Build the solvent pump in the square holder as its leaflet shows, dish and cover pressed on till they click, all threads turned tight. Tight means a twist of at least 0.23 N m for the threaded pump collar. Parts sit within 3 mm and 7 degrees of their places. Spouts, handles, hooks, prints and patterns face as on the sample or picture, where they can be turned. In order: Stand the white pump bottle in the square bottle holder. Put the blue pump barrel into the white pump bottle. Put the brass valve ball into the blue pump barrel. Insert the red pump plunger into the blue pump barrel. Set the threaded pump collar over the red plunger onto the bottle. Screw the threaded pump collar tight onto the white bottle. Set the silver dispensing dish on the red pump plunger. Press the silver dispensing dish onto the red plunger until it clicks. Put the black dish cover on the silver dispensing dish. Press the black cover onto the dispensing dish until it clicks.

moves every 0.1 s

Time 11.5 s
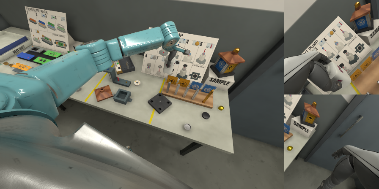C554 R649604290499600500564501577096t515488623i521606624m504606625e629540200 L541606380500600500459500409050t515487625i521422626m504422626e462561331

R500500500e498484503 Le503486493
Re498485503 Le503486493
Re497486504 L500499500e503486493
Re498487504 Le503488493
Re498489503 Le503489494
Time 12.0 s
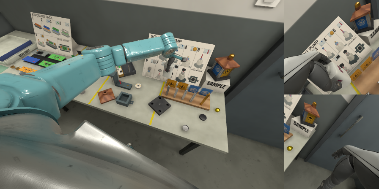C554 R651615293499600500564501577096t515488623i521606624m504606625e629543205 L542616383501600500459501409050t515487625i521422626m504422626e465565329

R500499500e498491502 Le503491495
Re499492502 Le503492496
Re499494501 L500498499e502494497
Le501495498
hold
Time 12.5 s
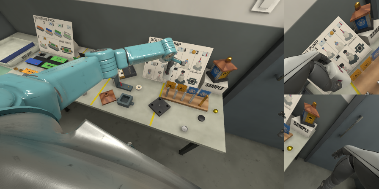C554 R651620294500600500564501577096t515488623i521606624m504606625e628545207 L543621383501600500459501409050t515487625i521422626m504422626e467566328

hold
hold
hold
hold
B500504502
B499516508
